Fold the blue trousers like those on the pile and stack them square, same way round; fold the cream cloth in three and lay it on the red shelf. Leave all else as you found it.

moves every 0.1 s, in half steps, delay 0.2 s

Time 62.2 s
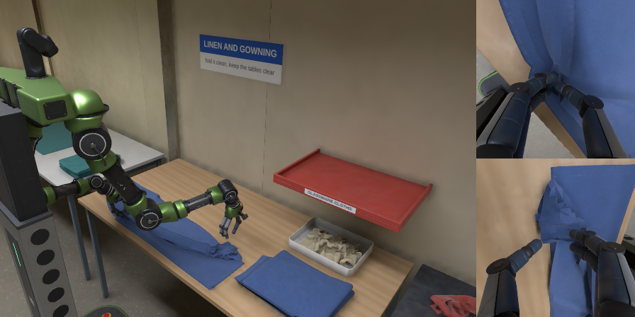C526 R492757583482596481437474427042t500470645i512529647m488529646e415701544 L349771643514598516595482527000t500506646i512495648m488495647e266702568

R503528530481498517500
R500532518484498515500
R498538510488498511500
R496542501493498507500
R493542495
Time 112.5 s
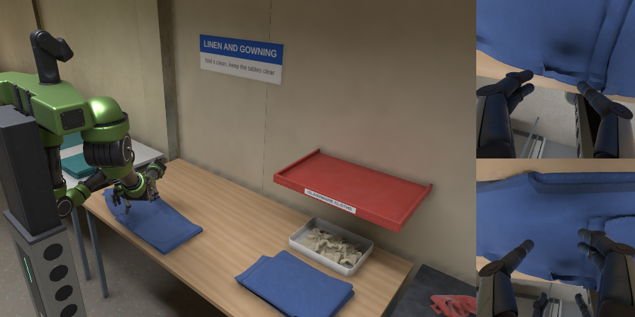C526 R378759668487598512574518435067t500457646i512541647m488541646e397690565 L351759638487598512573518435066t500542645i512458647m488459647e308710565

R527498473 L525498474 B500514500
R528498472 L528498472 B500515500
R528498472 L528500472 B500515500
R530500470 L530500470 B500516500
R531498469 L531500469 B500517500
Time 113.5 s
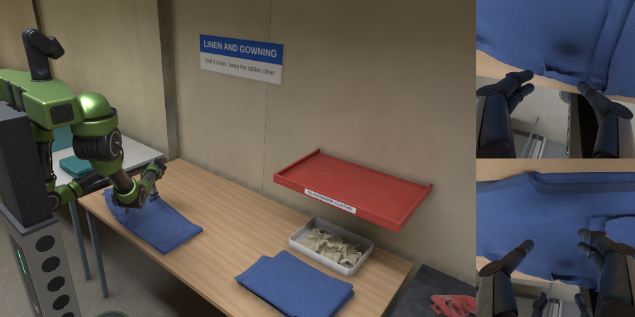C526 R378759668487598512574518435067t500457646i512541647m488541646e389698564 L351759638486598512573518435066t500542645i512458647m488459647e291710576

R531498469 L533498468 B500517500
R531498469 L531500469 B500517500
R531498469 L533500470 B500516500
R530498470 L530500470 B500516500
R528500472 L530498470 B500515500
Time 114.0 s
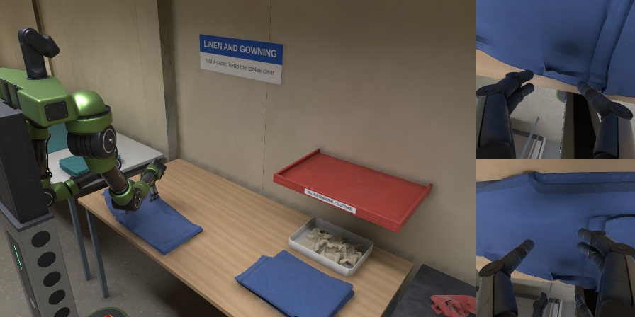C526 R378759668487598512574518435067t500457646i512541647m488541646e385701564 L351760638486598512573518435066t500542645i512458647m488459647e283710584

R527498473 L527498473 B500514500
R525498474 L525498474 B500513500
R525500474 L524498476 B500513500
R524498478 L522498477 B500512500
R519500480 L521500478 B500510500
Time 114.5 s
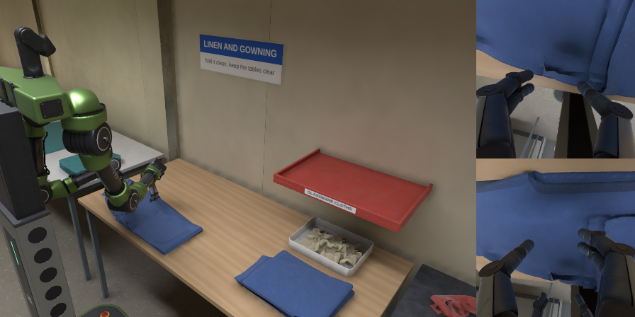C526 R378759668486598512574518435067t500457646i512541647m488541646e380703565 L351759638487598512573518435066t500542645i512458647m488459647e277710591

R518498481 L518500481 B500509500
R518500481 L516500482 B500508500
R515498484 L513498485 B500507500
R511498488 L511498488 B500506500
R508498490 L509498489 B500504500
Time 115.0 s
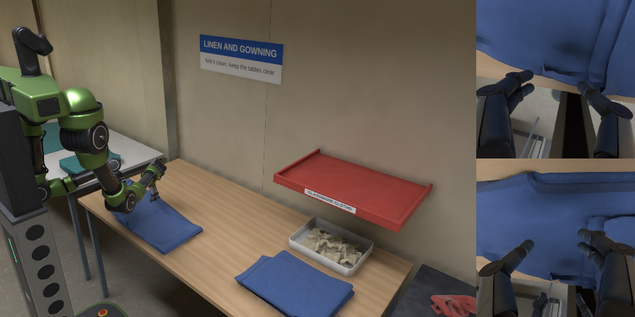C526 R379759667486598512574518435067t500457646i512541647m488541646e378704565 L352759638487598512573518435066t500542645i512458647m488459647e274710596

R506498492 B500503500
L505500493
hold
hold
hold
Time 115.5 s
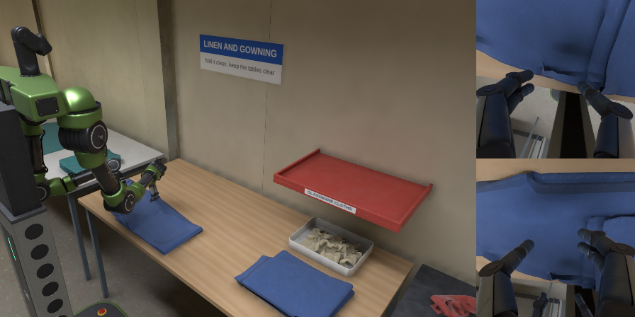C526 R379759667487598512574518435067t500457646i512541647m488541646e377704566 L352760637487598512573518435066t500542645i512458647m488459647e273710598

hold
hold
B500503500
B501510500
B502521500
B503533500
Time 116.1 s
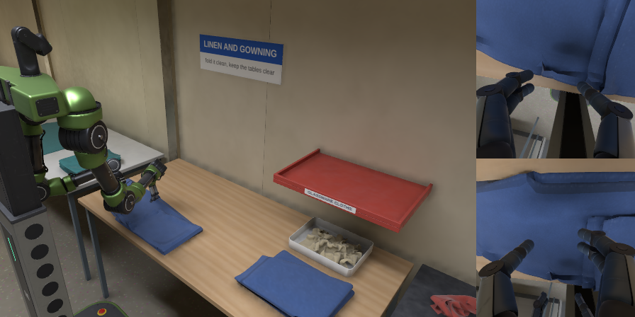C526 R378759668486598512574518435067t500457646i512541647m488541646e376704567 L351759638486598512573518435066t500542645i512458647m488459647e272710599

B504543501
B504551501
B505557501
B505562500
B505563500
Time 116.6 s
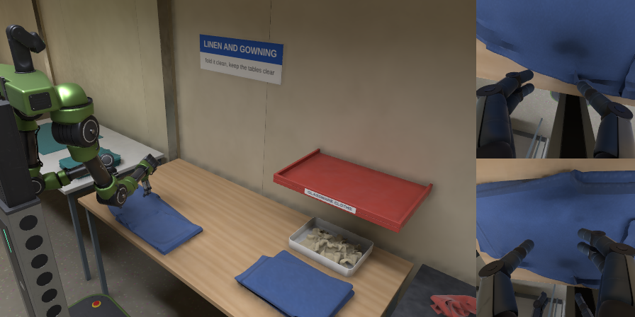C526 R361759686486598512574518435067t500457646i512541647m488541646e360704584 L335760656487598512574518435066t500542645i512458647m488459647e256710616

B505562500
B506560501
B505556501
B504549501
B503540500
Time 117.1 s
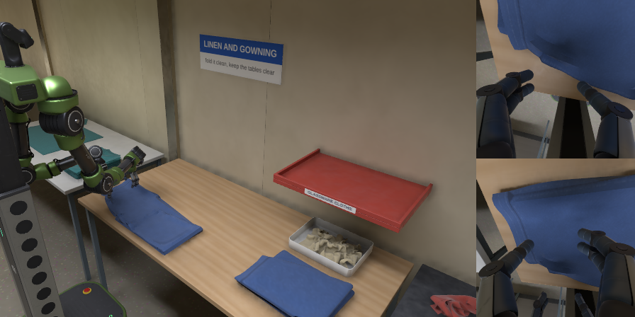C526 R339759710487598512574518435067t500457646i512541647m488541646e338704608 L312760680487598512574518435066t500542645i512458647m488459647e233710640

B503530500
B502519500
hold
hold
hold
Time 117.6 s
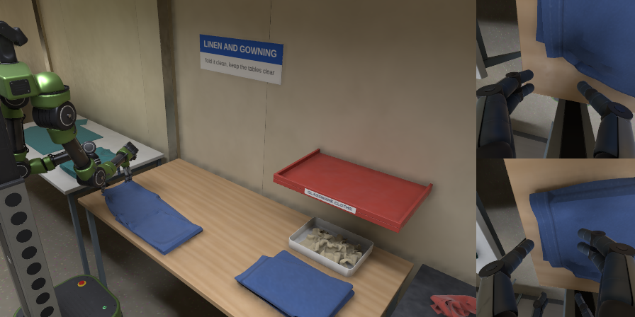C526 R329759721487598512574518435067t500457646i512541647m488541646e328705618 L302760691487598512574518435066t500542645i512458647m488459647e224710651

hold
hold
hold
hold
hold
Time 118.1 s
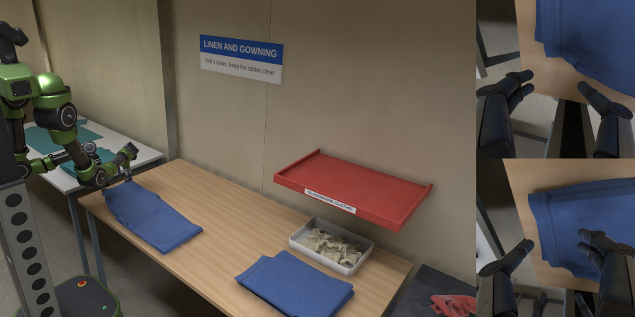C526 R330759720486598512574518435067t500457646i512541647m488541646e328704618 L303760690487598512574518435066t500542645i512458647m488459647e224710650

hold
R503500503499500499500t500504500i500496500m500496500 L505502503499500499500t500496500i500504500m500504500
R504504510497500497500t500505500i500495500m500495500 L509504510497500497500t500495500i500505500m500505500
R507510523495500494500t500505500i500495500m500495500 L516508521495500494500t500495500i500505500m500505500
R510512532493500493500t500505500i500495500m500495500 L523512528493500493500t500495500i500505500m500505500
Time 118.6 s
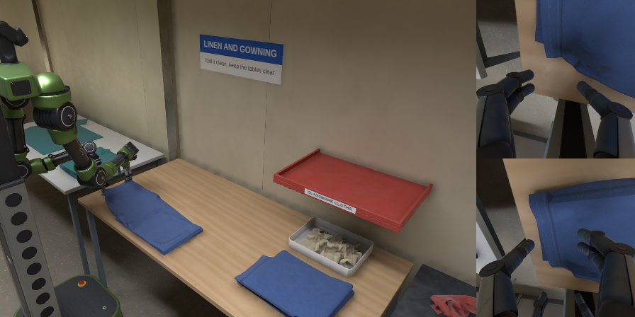C526 R330759721487599511574517435061t500460646i512539647m488539647e328704620 L304760691487599511574517435061t500539645i512461647m488462647e225710651

R512516537492500491500t500505500i500495500m500495500 L528516534492500491500t500499500i500501500m500501500
R513520542491500487500t500508498i500494499m500494499 L531520537489500488500t500492499i500506499m500506499
R515524540488500484500t500502500i500498500m500498500 L531522537487500485500t500498500i500503500m500503500
R514528539487500482500 L529526536487500482500t500492499i500507499m500507499
R514532530491502487500 L524532530491500487500t500501501i500501500m500499500
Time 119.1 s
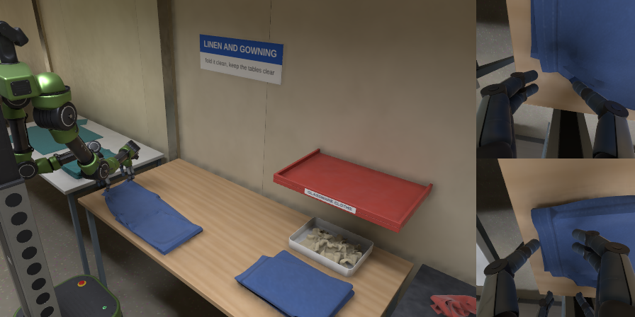C526 R333764729494600505575507434046t500468645i512532646m488532646e330698631 L309764698494600505575507434048t500532645i512467646m488468646e231711654

R513534521 L519536521i500499500m500499500
R509532510 L512534511
R507526505 L507526505
R503516500500500500500 L503516500
hold
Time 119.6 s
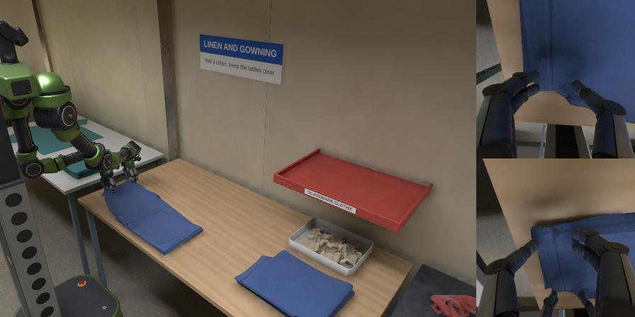C526 R335770733500600500575500434049t500466646i512533647m488533647e331693639 L313770702500600500575500434048t500533646i512468646m488468646e235711657

hold
hold
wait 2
R499502499 L500502497
R499504499
R499506499 L499502499
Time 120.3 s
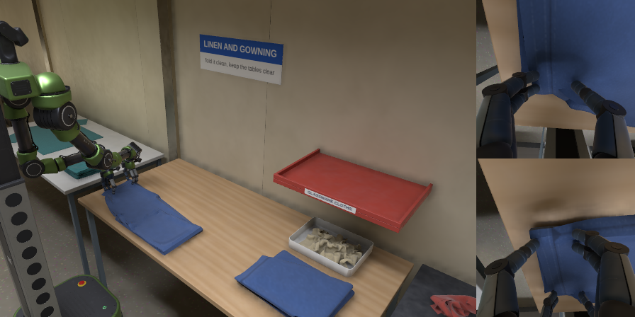C526 R336772733500600500575500434049t500466646i512533647m488533647e331692640 L313772703500600500575500434048t500533646i512468646m488468646e235711657

R500506497 L499502499
R500508497
R500508497 L500502497
R500508497 L500502497
R500508497
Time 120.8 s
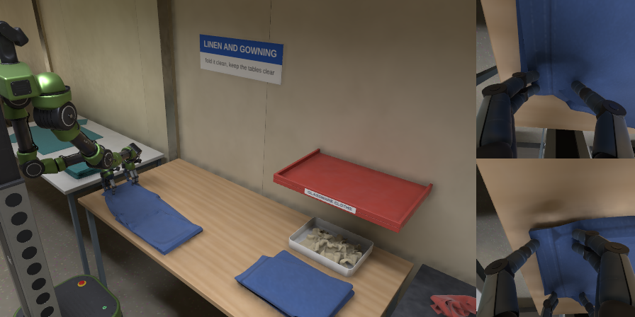C526 R335773734500600500575500434049t500466646i512533647m488533647e331691641 L313772703500600500575500434048t500533646i512468646m488468646e235711657

R500506497 L499502499
R500506497 L499502499
R500506497 L499504499
hold
hold
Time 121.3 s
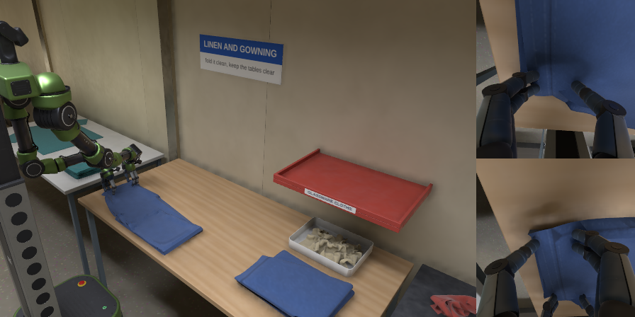C526 R336775734500600500575500434049t500466646i512532646m488532646e331691642 L313773703500600500575500434048t500533646i512468646m488468646e235711657

L501502499
hold
L501502499
hold
R499504496i500500501 L500502497
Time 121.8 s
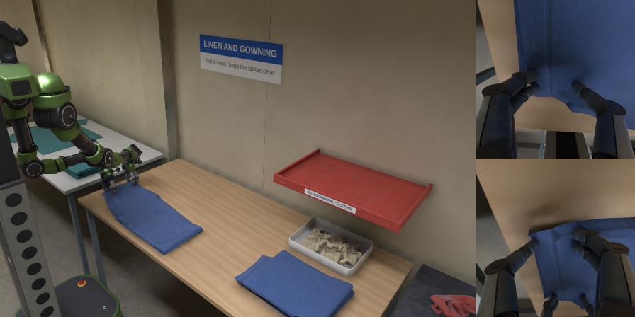C526 R336775734500600500575500434049t500467646i512532646m488532646e332691642 L313774703500600500575500434048t500533646i512467646m488468646e236711657

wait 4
L500500500
L500502500
L500504500i500501500
hold
hold
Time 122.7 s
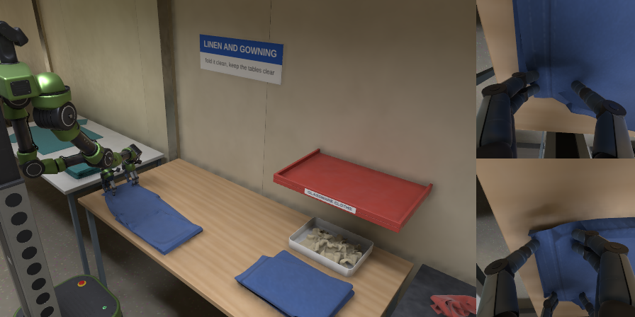C526 R336775734500600500575500434048t500467646i512532647m488532646e331691642 L313774703500600500575500434048t500533646i512467646m488468646e236711657

hold
L500502497
L500504497i500501501
hold
Rm500501501
hold
Ri500501500 L499504499t500501499m500499500
Li500501500
Rt500500499
hold
Rm500501500
Lt500500501
Rt500499501i500500501 Lm500499501
Rm500501500
hold
Rt500505500i500495500m500495500 Lt500495500i500505500m500505500
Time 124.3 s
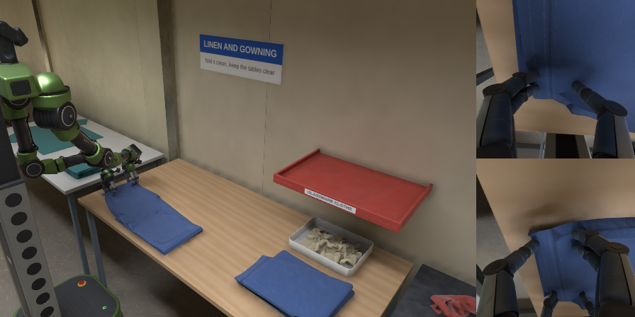C526 R336775734500600500575500434049t500466645i512532647m488532647e331691642 L313775703500600501575501434049t500534646i512468647m488468647e236711657

R502504496 L502504496m500506500
R503504495t500505500i500495500m500495500 L503504495t500495500i500505500
R502504493t500505500i500495500m500494500 L505502493t500494500i500505500m500506500
R502504493t500505500i500495500 L503504494i500505500m500506500
R502504493t500505500i500495500m500494500 L503504494t500494500i500505500m500506500
R505506493t500505500i500495500m500494500 L503504494t500494500i500505500m500506500
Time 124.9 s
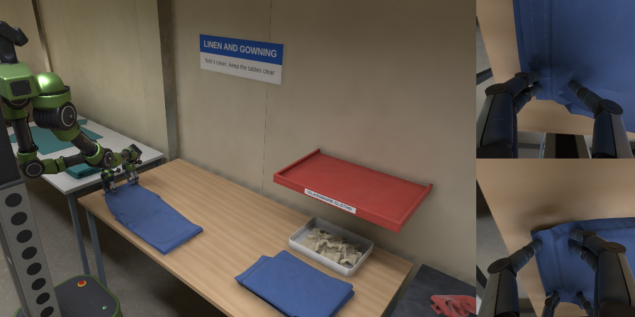C526 R336775733500600500575500434038t500473645i512528647m488527647e332691641 L314775702500600501575501434036t500527646i512472647m488474647e236711657

R505504493t500505500i500495500m500494500 L503504495t500494500i500505500m500506500
R505504493t500505500i500495500m500494499 L503504495t500494499i500505500m500507499
R505506493t500505500i500495500m500493499 L503504495t500494499i500505500m500507499
Rt500506499i500495500 L505504493t500494499i500505500m500507499
R503504492t500506500i500495500m500494500 Lt500495500i500505500m500506500
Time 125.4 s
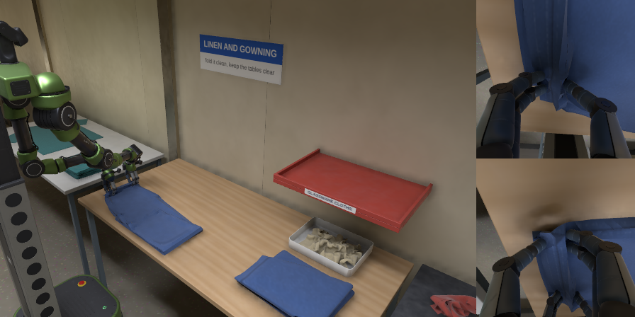C526 R337775732500600500575500434028t500478646i512524646m488522647e332691641 L315775701500600501575501434023t500519645i512477646m488481647e236711657

R503504492t500503500i500495500m500495500 L503504495t500495500i500505500m500505500
R505506490t500500499i500495500m500494500 L502504493t500495500i500505500m500506500
R505506493t500500499i500495500m500494499 L503504492t500494500i500505500m500507499
R505506493i500495500m500494499 L503504492t500494499i500505500m500507499
R505504493t500501500i500495500m500494500 L505506493t500499499i500505500m500503499
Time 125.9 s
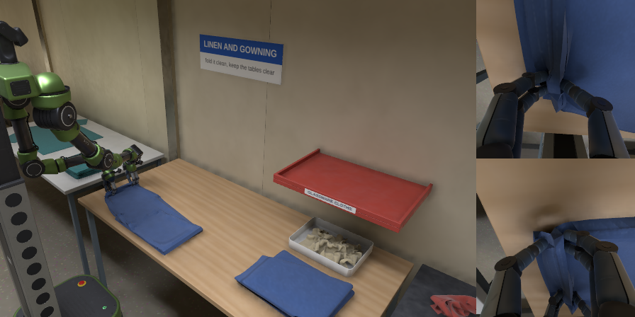C526 R338775732500600500575500434023t500478646i512519647m488517647e332692640 L316775701500600501575501434014t500515646i512481647m488486648e236711657

R505504493i500495500m500494500 L505506493i500506500
R505506493i500495500m500494500 L503504495t500493498i500504499m500507498
R503506495i500494499m500493499 Lt500482492i500512495m500515494
Rm500493499 Lt500473486i500519492m500522490
R502504496i500494500m500493499 Lt500473484i500521491m500524488
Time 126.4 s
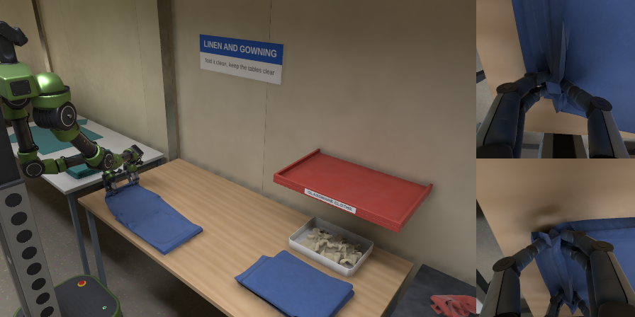C526 R339775731500600500575500434019t500477646i512515647m488512648e332693639 L317775700500600501575501434009t500512645i512484646m488487647e236711658

Rm500493499 Lt500477487i500516493
R499504496i500495500m500493499 L497504497t500478487
Ri500493499m500493499
Ri500493499m500493499
Ri500493499
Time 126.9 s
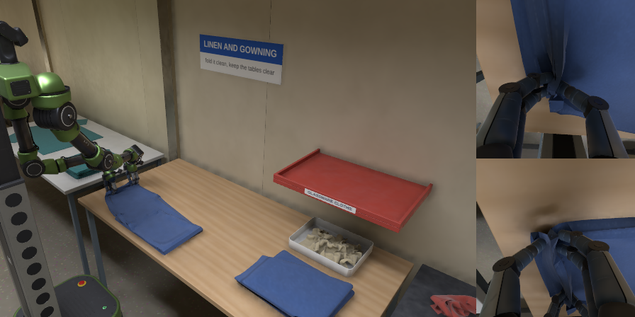C526 R339775731500600500575500434015t500477646i512511647m488506648e332693639 L317775700500600501575501434001t500507643i512488644m488490646e236711658

Rt500502499i500493499m500497499
R499506499t500508497i500494497m500493496
Rt500519493i500486493m500485492
Rt500528488i500480489m500478488
Rt500527487i500480489m500478487
hold
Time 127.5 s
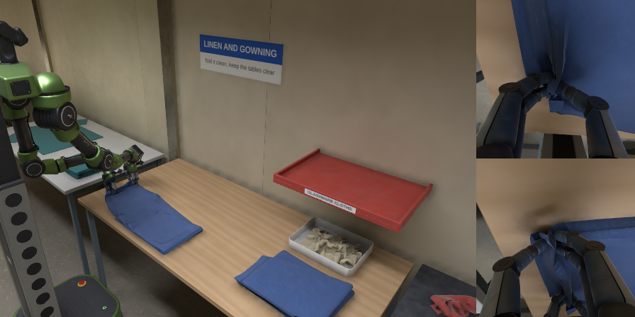C526 R339775730500600500575500434005t500482644i512505646m488502646e332693639 L317775700500600501575501434001t500507643i512488644m488490646e236711658

L499502496
R503494497t500524488 L500496494
R505484493501500501500 L503486492
R511472488 L508472488500502503500
R516460485504500502500 L514460482
R521448481504500502500 L521450478
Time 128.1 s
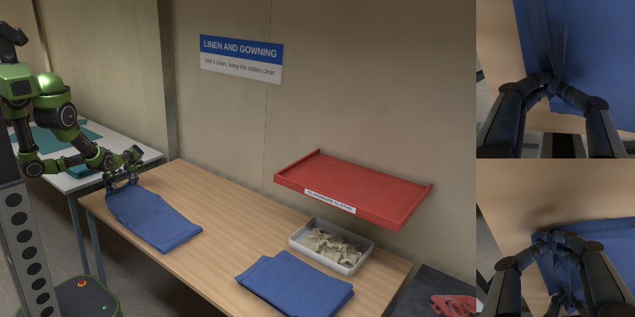C526 R339773730499600500575500434002t500483644i512502644m488502646e332694637 L317773699500600501575501434001t500507643i512488644m488490646e236711658

R525444477504500502500 L524444476501500501500
R527440476503500503500m500479489 L525442474501500501500
R528440475503500503500 L527442473501500504500
R530440473503500503500 L527442473501500504500
R531440472503500503500 L528442475503500503500
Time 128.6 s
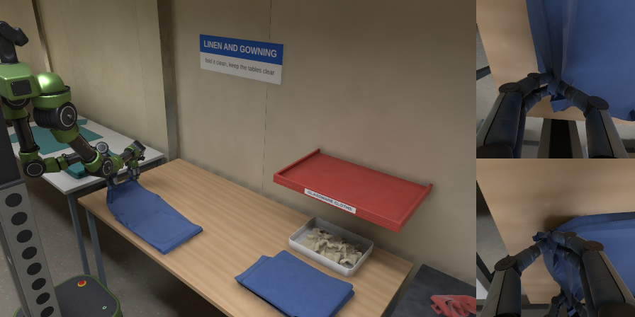C526 R344762726498600502575503434002t500483644i512502644m488501646e333698630 L322762695498600502574503433001t500507643i512488645m488490646e238711659

R531440472504500504500 L528442472503500503500
R533442471 L528444472503500503500
R533444471503502503500 L528444472503500503500
R533444471503502503500 L530446470503500503500
R533444471503500503500 L531446472503500503500
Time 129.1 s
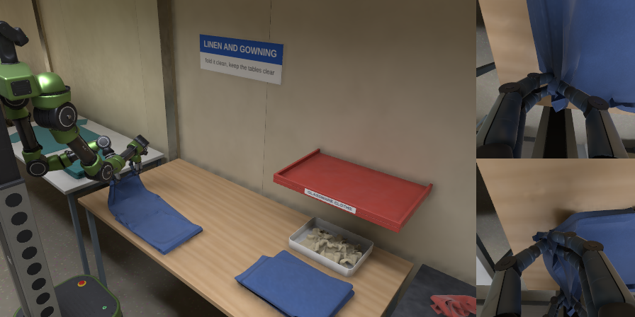C526 R350751720495600505575507434002t500483644i512502644m488501646e335701625 L328751690495600504574506433001t500507643i512488645m488490646e242711661

R534444469503500503500 L530448470503500503500
R531448472503500503500i500484491 L527450473503500503500
R530452473 L524454476
R522460477501500501500 L519462480
R517470482501500501500 L515470484501500501500
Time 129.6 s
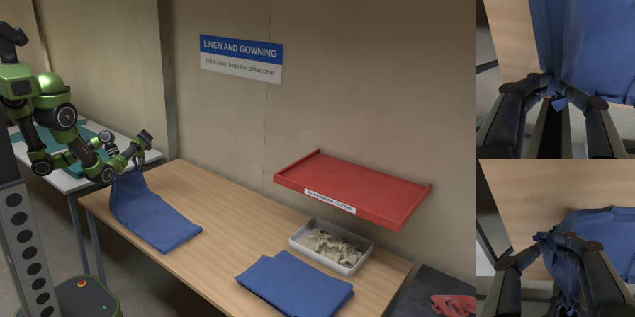C526 R357740714493600507575510434002t500483644i512502644m488501646e337702622 L334740684493600506574509434001t500507643i512488645m488490646e249711663

R509482489 L509482489
hold
L500496497
hold
hold
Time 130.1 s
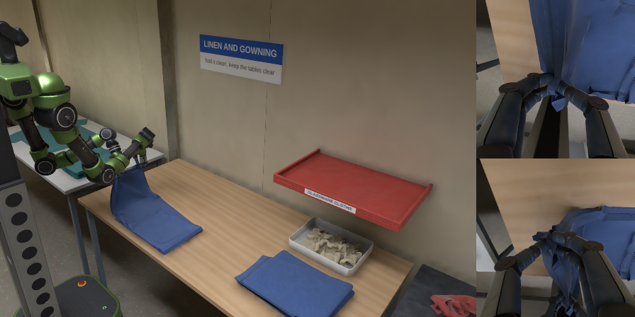C526 R359737712492599507575511434002t500483644i512502644m488501646e338702621 L337737682492599507574510434001t500507643i512488645m488490646e252710663

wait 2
B500495500
B500485500
B500474501
B501464501
B501455500
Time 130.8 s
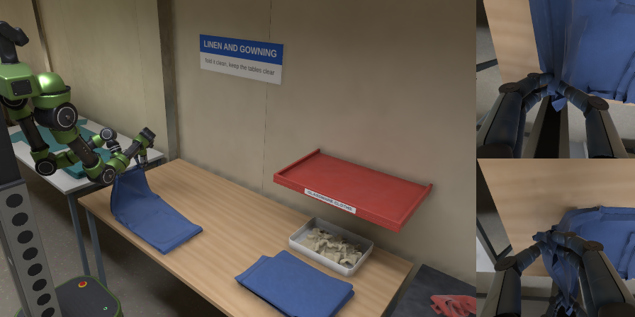C526 R362737709493600507575510434002t500483644i512502644m488501646e342702618 L340737680493600506574509434001t500507643i512488645m488490646e256710660

B501447500
B500441500
B501437501
B501435501
B501434501
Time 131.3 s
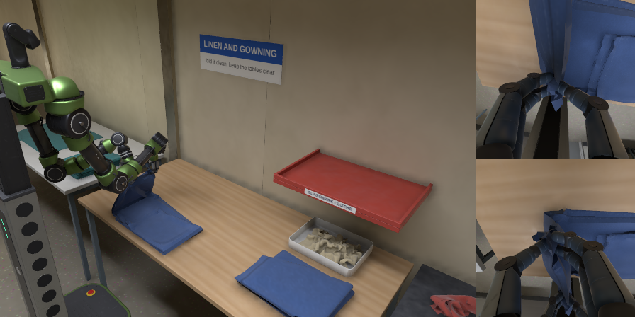C526 R385737690492599507575510435002t500483644i512502644m488501646e364702599 L362737660492600506574510434001t500507643i512488645m488490646e277710641

B500434500
B501437500
B501442500
B501449501
B500457501
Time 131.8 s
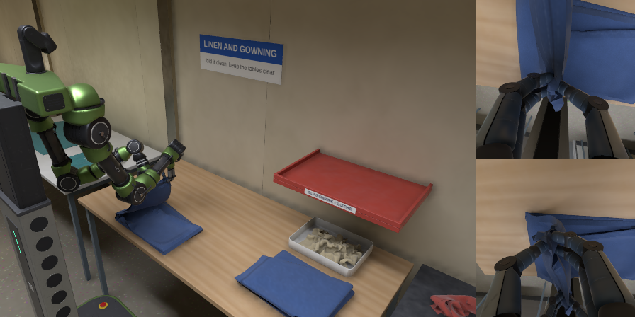C526 R411737667492599507575511435002t500483644i512502644m488501646e389702576 L388737637492599507574510434001t500507643i512488645m488490646e303710618

B500466500
B500476500
B500487500
hold
hold
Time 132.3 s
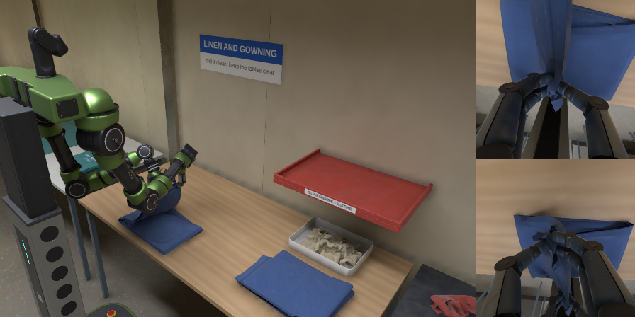C526 R423737656492599507575511435002t500483644i512502644m488501646e401702566 L400737626492599507575510434001t500507643i512488645m488490646e315710607

hold
hold
hold
hold
hold
